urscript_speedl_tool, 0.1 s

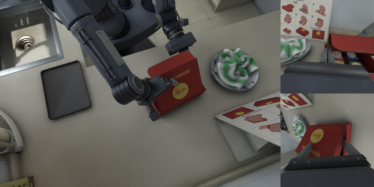R 91 642 246, 55 79 27, -70 61 -36, 105. L 209 648 367, 45 26 -86, -89 0 -46, 2. Base. Camera 748, 0 94 35, 100 0 0

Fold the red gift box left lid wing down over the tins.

speedl(in_tool([0.000, 0.000, 0.000, 0.00, 0.00, 0.00]), a=5) # right
rq_move(10) # right
speedl(in_tool([0.003, 0.001, -0.147, 0.01, -0.02, -0.03]), a=5) # left
rq_move(209) # left
set_base([0.000, 0.000, 0.00])
